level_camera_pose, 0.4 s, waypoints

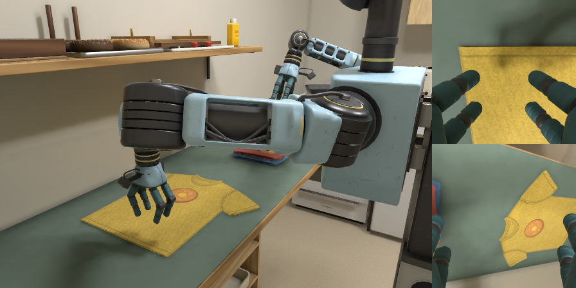R 231 224 1155, -29 92 -28, -28 -36 -89, 112, tips 19 -66 131, 19 66 131, -19 66 131, -19 -66 131. L -166 423 729, 0 100 0, -85 0 53, 46, tips 19 31 131, 19 -31 131, -19 -31 131, -19 31 131. Base. Camera 1315, 0 32 95, 100 1 0
R558556539471592472472464411112t500500500i500500500m500500500r500500500 L459606432500600500415500553046t500500500i500500500m500500500r500500500 B500500500

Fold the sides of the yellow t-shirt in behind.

R525569519467579448529456415112 L458606432500600500415500553047i500499500m500499500
